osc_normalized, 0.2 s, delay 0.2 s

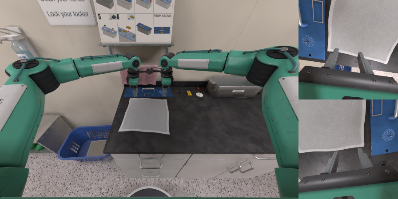R 674 -97 133, 1 1 -100, 100 -1 1, 50. L 671 92 133, 1 0 -100, -100 1 -1, 50. Base. Head 0 41. Camera 141 0 538, 75 0 -66, 0 -100 0

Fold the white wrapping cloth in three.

[-0.054, 0.032, -0.165, -0.002, 0.002, -0.034, 0.09, -0.025, 0.033, -0.165, 0.000, 0.003, -0.032, 0.09, 0.000, 0.000, 0.000, 0.000, 0.000]
